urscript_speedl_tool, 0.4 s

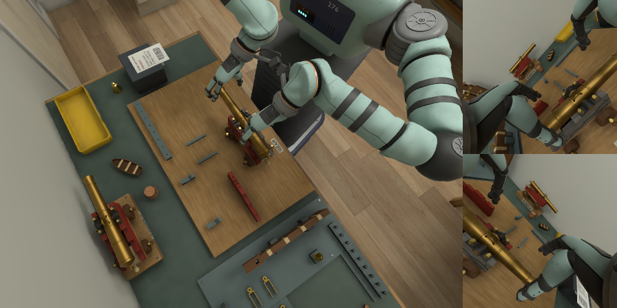R 9 620 401, 0 100 0, -84 0 -54, 78, tips 13 -6 104, 18 83 106, 3 85 105. L 93 618 274, 1 100 0, 84 -1 54, 78, tips 13 6 104, 18 -83 106, 4 -85 105. Base. Camera 770, 4 95 32, 100 -4 0

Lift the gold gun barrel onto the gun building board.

speedl(in_tool([0.001, -0.004, 0.094, 0.00, 0.00, 0.00]), a=5) # right
rq_move(75) # right
set_thumb([0.000, 0.020, 0.001]) # right
set_index([0.000, -0.010, 0.001]) # right
set_middle([0.000, -0.018, 0.000]) # right
speedl(in_tool([0.002, 0.000, 0.097, 0.01, -0.01, 0.00]), a=5) # left
rq_move(74) # left
set_thumb([0.001, -0.019, 0.001]) # left
set_index([0.000, 0.009, 0.001]) # left
set_middle([0.000, 0.018, 0.000]) # left
set_base([0.000, 0.000, 0.000])
